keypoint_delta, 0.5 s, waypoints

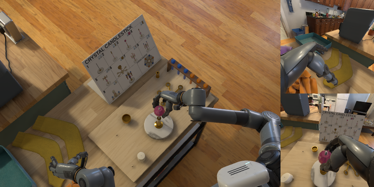R 42 1221 567, -40 87 -28, -54 2 84, 44, tips 16 9 123, 26 71 125, 6 69 125, -14 43 56. L -359 1212 342, -16 71 68, 98 0 22, 96, tips 17 13 122, 29 -106 123, 6 -107 125, -18 -107 121. Camera 2229, -3 88 47, 100 4 0

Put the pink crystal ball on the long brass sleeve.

R501556498492500513507499490t500501500i500500500m500500500r500499500 L500500499
